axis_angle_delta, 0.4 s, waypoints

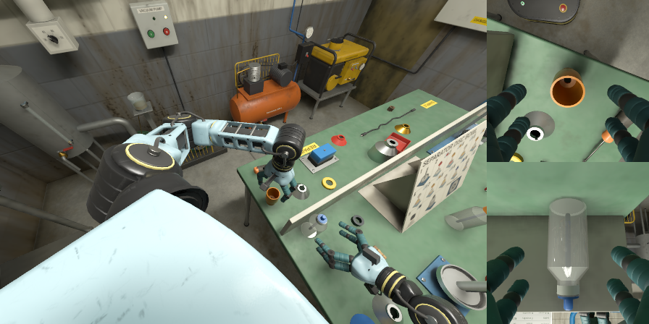R 374 -53 103, 21 81 -55, -97 25 0, 81, tips 19 -49 131, 19 49 131, -19 49 131, -19 -49 131. L 362 172 139, 0 0 -100, -10 100 0, 76, tips 19 45 131, 19 -47 131, -19 -47 131, -19 47 131. Base. Camera 103 53 638, 41 43 -80, 73 -69 0

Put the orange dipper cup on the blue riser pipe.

right position: 1.0 4.0 -3.9; rotation: -0.96 -0.13 -0.23 0.1; gripper: 8.2; thumb: 0.0 0.0 0.0; index: 0.0 0.0 0.0; middle: 0.0 0.0 0.0; ring: 0.0 0.0 0.0
left position: 0.7 0.1 -4.2; rotation: -0.05 -1.00 0.06 0.6; gripper: 5.9; thumb: 0.0 -0.8 0.0; index: 0.0 0.9 0.0; middle: 0.0 0.9 0.0; ring: 0.0 -0.9 0.0
